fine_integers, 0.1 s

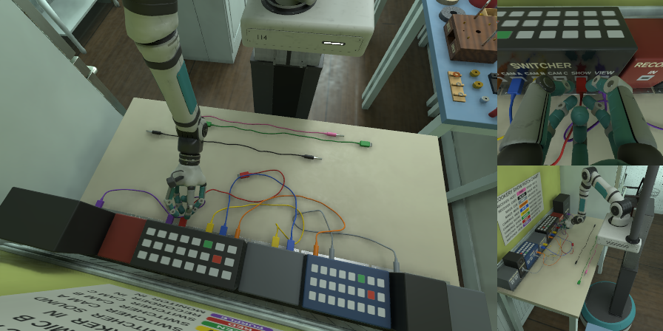R 607 -207 72, 81 0 -59, -47 -59 -66, 25, tips 0 -28 146, 27 -9 147, 8 10 147, 12 -17 93, -12 -4 147. Base. Camera 708 59 735, -39 -15 -91, -22 97 -7
60703,-20732,7228,-22092,11277,-11298,2468,0,-2813,14639,2734,-924,14665,754,956,14690,1203,-1686,9285,-1179,-403,14666,0,0,0

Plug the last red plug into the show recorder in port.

58900,-18867,8959,-22669,11475,-10506,2458,0,-2800,14675,2738,-908,14587,780,1007,14691,1193,-1678,9292,-1218,-385,14677,2,-1,0
